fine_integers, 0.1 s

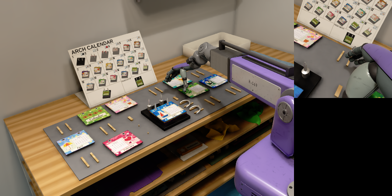R 731 -136 94, 2 38 -93, 100 3 3, 93, tips 15 -16 119, 21 109 116, 4 112 119, -12 111 116, -28 107 95. Base. Camera -208 730 785, 69 -51 -51, -62 -78 -6
73073,-13604,9363,-19809,-20570,-4189,9310,1510,-1565,11860,2074,10946,11565,380,11159,11906,-1227,11142,11619,-2801,10696,9465,0,0,0

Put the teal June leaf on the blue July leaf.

76432,-17637,8365,-20074,-20510,-4189,9310,1506,-1552,11862,2065,10961,11564,379,11222,11924,-1234,11137,11622,-2800,10647,9479,-5,-19,-1
